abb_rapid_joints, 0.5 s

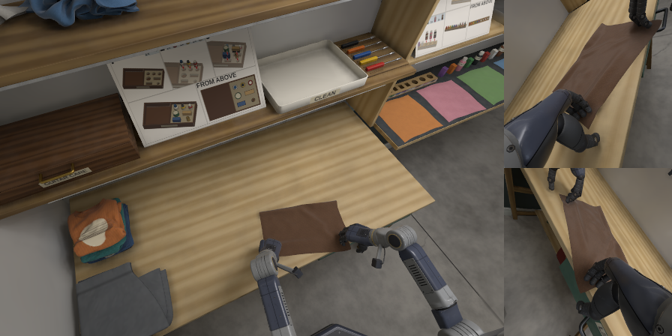R joints -15 9 17 89 14 -71 -33, 473 -150 18, -9 -5 -99, 86 49 -10, 41, tips 15 19 125, 22 74 125, 4 74 125, -12 75 122, -28 77 109. L joints 22 31 -35 66 34 -65 -36, 561 147 20, -7 6 -100, -75 65 10, 42, tips 15 -18 125, 21 -76 126, 4 -75 125, -13 -75 122, -28 -77 109. Torso joints 677. Base. Camera 338 322 1063, 50 -22 -84, -42 -91 -1
T_ROB_R: MoveAbsJ [-15.2,8.9,17.1,88.9,14.2,-71.0,-33.4], vmax, fine, tool0;
T_ROB_R: g_MoveTo 40.6;
T_ROB_R: Set_thumb [14.9,18.8,124.7];
T_ROB_R: Set_index [21.8,74.4,124.6];
T_ROB_R: Set_middle [4.0,74.5,124.9];
T_ROB_R: Set_ring [-12.4,74.8,121.6];
T_ROB_R: Set_little [-27.9,76.5,109.0];
T_ROB_L: MoveAbsJ [22.0,30.6,-34.6,65.5,34.5,-65.1,-35.7], vmax, fine, tool0;
T_ROB_L: g_MoveTo 41.9;
T_ROB_L: Set_thumb [15.2,-18.5,124.8];
T_ROB_L: Set_index [21.2,-76.3,125.9];
T_ROB_L: Set_middle [4.2,-74.6,125.2];
T_ROB_L: Set_ring [-12.7,-74.9,121.6];
T_ROB_L: Set_little [-27.9,-76.9,109.0];
Set_torso [676.9];
Set_base [0.0,0.0,0.0];

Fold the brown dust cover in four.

T_ROB_R: MoveAbsJ [-15.1,9.0,17.1,88.6,14.1,-71.1,-33.4], vmax, fine, tool0;
T_ROB_R: g_MoveTo 40.7;
T_ROB_R: Set_thumb [14.9,18.5,124.7];
T_ROB_R: Set_index [20.8,74.4,125.6];
T_ROB_R: Set_middle [3.7,75.3,125.3];
T_ROB_R: Set_little [-27.9,76.7,109.0];
T_ROB_L: MoveAbsJ [26.4,21.3,-34.6,77.0,27.2,-68.0,-30.6], vmax, fine, tool0;
T_ROB_L: g_MoveTo 40.8;
T_ROB_L: Set_thumb [15.1,-17.9,124.7];
T_ROB_L: Set_index [21.4,-73.3,125.0];
T_ROB_L: Set_middle [4.2,-74.5,125.2];
T_ROB_L: Set_little [-27.8,-76.4,109.0];
Set_base [-0.1,0.1,0.0];
